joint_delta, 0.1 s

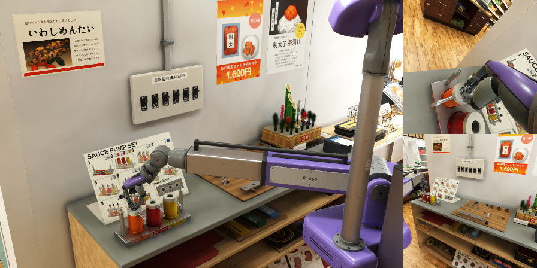R joints -54 91 239 1 -54 -2, 518 688 139, 0 0 -100, 56 83 0, 12, tips 14 32 122, 23 59 122, 5 59 122, -8 29 65, -16 31 57. Torso joints 630. Base. Camera -790 948 925, 86 -35 -36, -38 -92 0

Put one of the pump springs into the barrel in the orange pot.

R500499499500501500488t503520493i498490497m500492497r499500499l501500501
